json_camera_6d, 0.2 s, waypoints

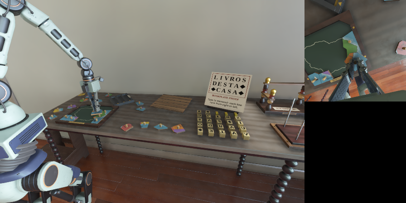R -358 42 917, 7 91 42, 92 10 -37, 11. Base. Camera 488, -7 -91 -42
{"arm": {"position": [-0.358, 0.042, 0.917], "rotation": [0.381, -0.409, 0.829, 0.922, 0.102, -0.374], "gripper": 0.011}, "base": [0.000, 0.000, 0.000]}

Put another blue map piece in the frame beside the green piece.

{"arm": {"position": [-0.380, 0.048, 0.911], "rotation": [0.591, -0.373, 0.716, 0.804, 0.197, -0.561], "gripper": 0.007}, "base": [0.000, 0.000, 0.000]}
